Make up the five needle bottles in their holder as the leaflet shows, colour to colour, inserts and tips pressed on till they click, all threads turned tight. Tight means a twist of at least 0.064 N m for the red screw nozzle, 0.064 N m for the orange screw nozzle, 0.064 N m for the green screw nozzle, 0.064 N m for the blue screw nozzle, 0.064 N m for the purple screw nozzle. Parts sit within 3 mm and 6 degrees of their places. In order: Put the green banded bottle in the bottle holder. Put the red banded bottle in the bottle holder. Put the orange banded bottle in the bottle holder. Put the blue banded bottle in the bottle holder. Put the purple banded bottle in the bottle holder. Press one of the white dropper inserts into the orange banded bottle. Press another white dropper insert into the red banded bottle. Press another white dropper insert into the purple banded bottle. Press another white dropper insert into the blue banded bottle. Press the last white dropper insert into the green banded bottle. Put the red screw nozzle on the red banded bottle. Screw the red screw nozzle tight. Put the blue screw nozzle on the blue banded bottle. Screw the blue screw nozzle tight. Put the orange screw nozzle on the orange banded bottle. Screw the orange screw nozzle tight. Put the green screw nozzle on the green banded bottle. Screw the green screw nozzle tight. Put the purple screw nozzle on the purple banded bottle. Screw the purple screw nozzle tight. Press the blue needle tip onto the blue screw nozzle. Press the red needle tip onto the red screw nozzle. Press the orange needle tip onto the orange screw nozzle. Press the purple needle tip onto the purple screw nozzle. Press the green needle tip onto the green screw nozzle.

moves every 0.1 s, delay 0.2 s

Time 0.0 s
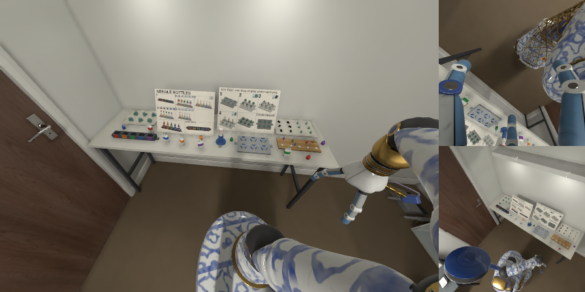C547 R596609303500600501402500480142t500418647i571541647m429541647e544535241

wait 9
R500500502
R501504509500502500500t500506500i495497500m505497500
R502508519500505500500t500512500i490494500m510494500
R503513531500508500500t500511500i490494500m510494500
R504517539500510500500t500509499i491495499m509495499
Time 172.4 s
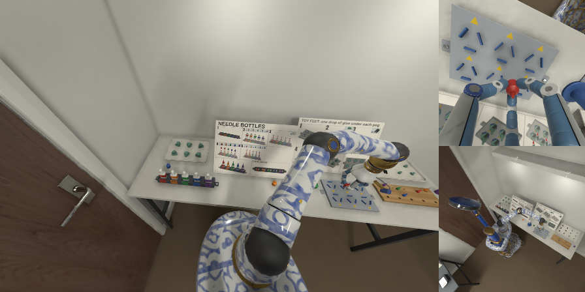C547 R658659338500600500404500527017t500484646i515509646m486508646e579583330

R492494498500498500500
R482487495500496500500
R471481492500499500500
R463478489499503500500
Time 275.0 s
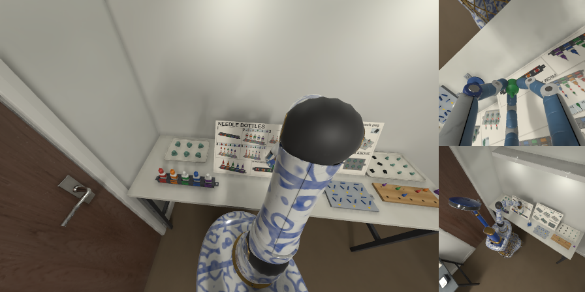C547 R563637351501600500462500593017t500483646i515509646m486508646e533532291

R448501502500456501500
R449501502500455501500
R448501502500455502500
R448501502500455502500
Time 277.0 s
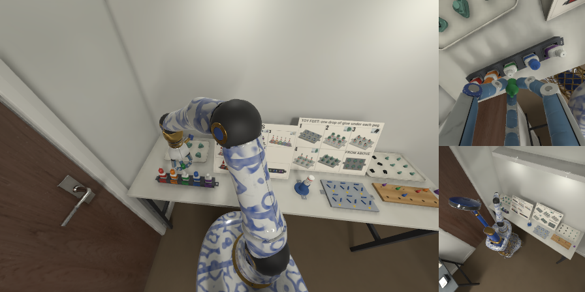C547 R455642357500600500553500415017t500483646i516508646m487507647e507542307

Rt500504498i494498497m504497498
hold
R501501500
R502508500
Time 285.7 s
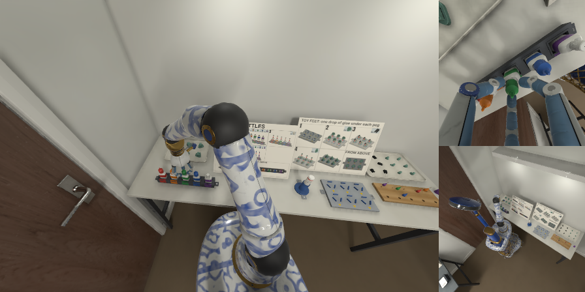C547 R455653357501600500551500414028t500478647i519511647m481511647e504546312

R500500499t500506500i495497500m506497500
Rt500502499i498499499m503498498
Rt500505497i493496496m507496495
Rt500507496i491495495m510494494
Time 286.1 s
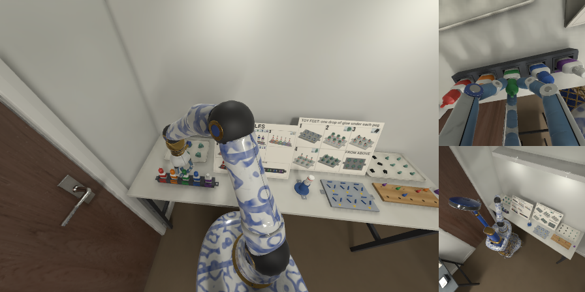C547 R455653357500600500566500425019t500483648i516509647m485509648e506546313

hold
hold
R500500500500524500500m509495496
R500500500500547499500
R500500500500554499500
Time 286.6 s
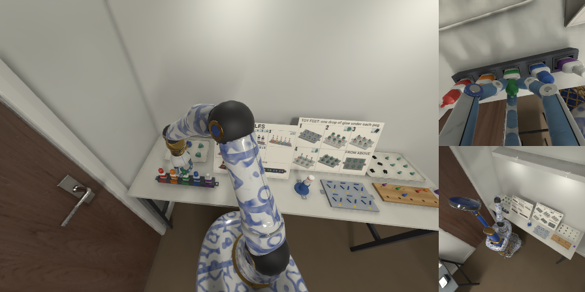C547 R455653357500600500566500425017t500484647i515508647m486508647e505546313

R500500500500555499500
R500501500500555499500
R500501500500556499500
R500500500499555499500
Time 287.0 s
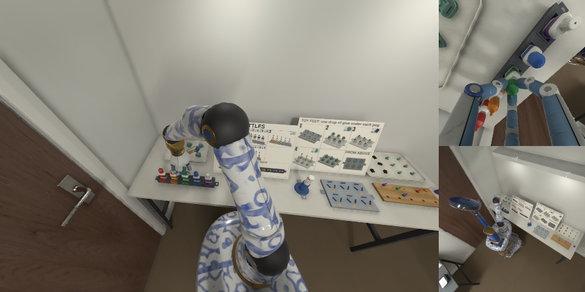C547 R455654357500600501493501400017t500484647i515508647m487508647e502545310

R500500500499555499500
R500501500500555499500
R500501499500555499500
R500501500500555499500e487501490
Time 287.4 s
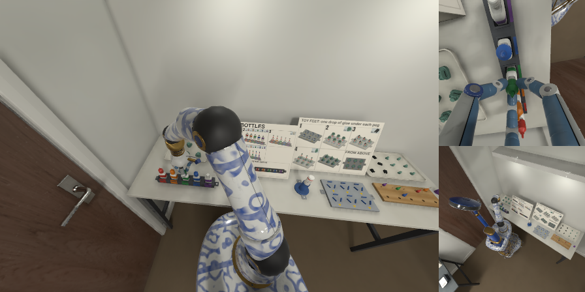C547 R455654357500600500420500440017t500484647i515508647m487508647e498545306

R500501500500555499500
R500501499500555499500
R500501500500555499500
R500501500500555499500i491496496m508494496
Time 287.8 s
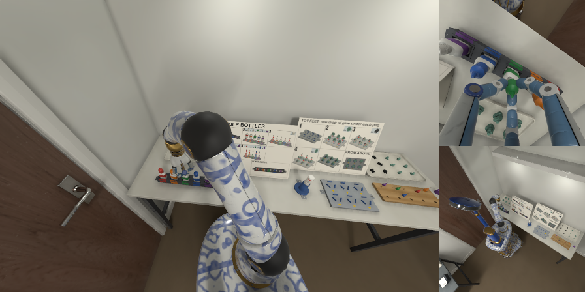C547 R455654357500600501402500521017t500484647i515508647m487508647e493546302

R500501500500555499500
R500501500500555499500
R500501500500555499500e487504489
R500501500501554500500
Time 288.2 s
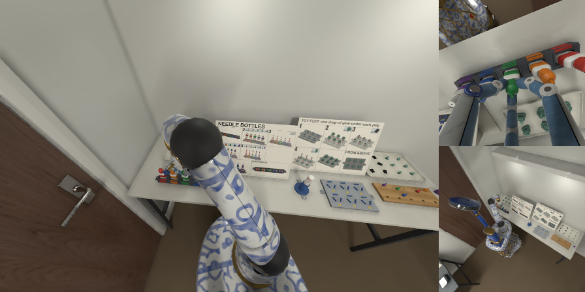C547 R455654357500600500461500592017t500484647i515508647m486508647e487547298

R500501500501555500500
R500501500500555499500
R500501500500555499500
R500501500500555499500e484508489
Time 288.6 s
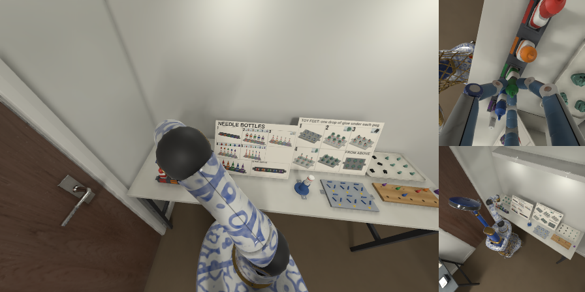C547 R455654356500600501534500594017t500484647i515508647m486508647e483548295

R500501500500555500500
R500501500501555500500
R500501500501555499500
R500502500500555499500
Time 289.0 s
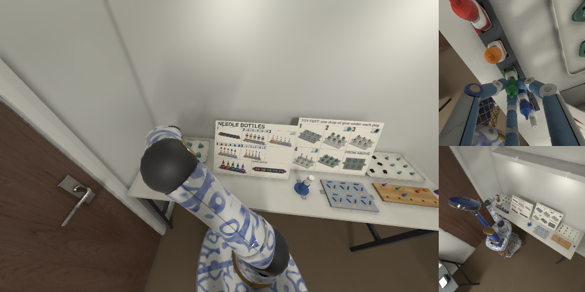C547 R454654356500600500593500536017t500484647i515508647m486508647e477552290

R500502500500555499500e483514489
R500501500500555500500
R500501500500555500500
R501502500500555499500
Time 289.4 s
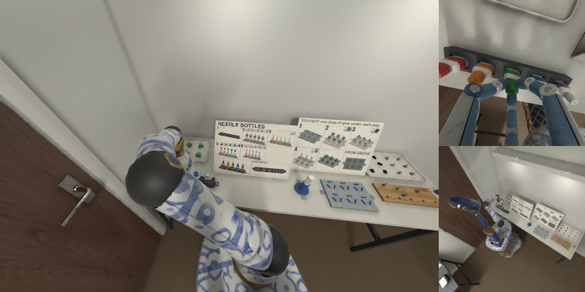C547 R454654356500600500583500445017t500484647i515508646m486508647e469558284

R500502500500551499500t500505498i493497497m506496497
R500501500500531500500t500502499i498499499m502498499e490512494
R500501500500510500500t500499500i501500500m499500500
Rt500498500i501501500m499501500
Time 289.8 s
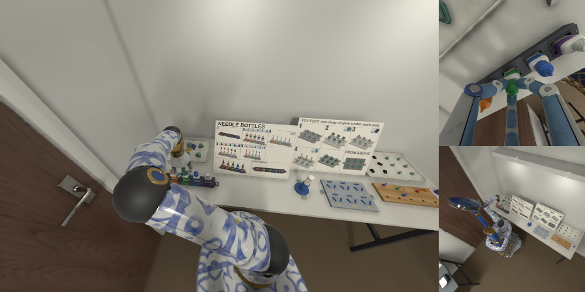C547 R454654356500600501526501403017t500484647i515508647m486508647e464562282

Rt500498500i501501500m498501500
R501501500t500498500i502501500m498501500
R501501500500500500500t500496500i504502500m497502500
R500500500t500497500i503501500m496502500
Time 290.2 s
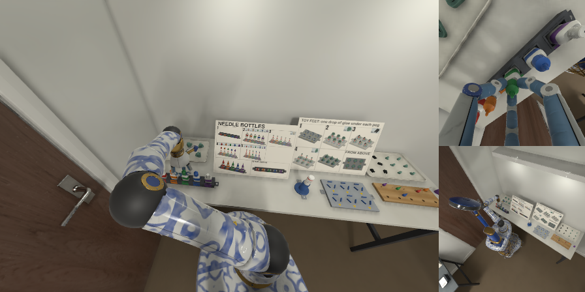C547 R454654356500600501517501401021t500482647i516509647m485509647e463563281

Ri501501500m497502500
Rm499501500
hold
hold
